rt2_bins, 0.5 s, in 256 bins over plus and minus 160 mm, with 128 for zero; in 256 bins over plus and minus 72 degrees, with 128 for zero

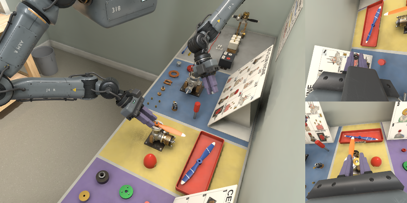R 339 -119 155, 68 41 -61, 51 -86 0, 23. L 413 153 207, 72 -25 -65, -69 -28 -67, 16. Base. Camera 759 -510 838, -52 48 -71, 67 74 2

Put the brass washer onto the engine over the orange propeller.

0 126 150 122 128 128 128 255 128 128 128 128 128 128 255 128 128 128
